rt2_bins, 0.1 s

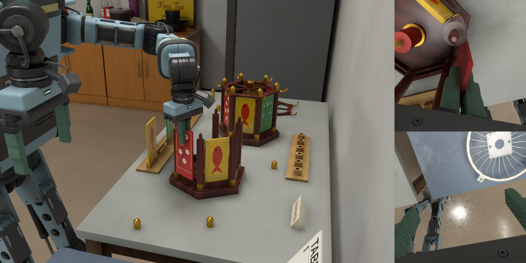R 412 -381 372, 0 0 -100, 0 -100 0, 110. L 496 113 177, 1 0 -100, -48 -88 0, 4. Base. Camera 838 -898 690, -26 87 -42, 96 29 0

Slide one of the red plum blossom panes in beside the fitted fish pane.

0 128 128 128 128 128 128 0 129 130 127 127 129 128 255 128 128 128
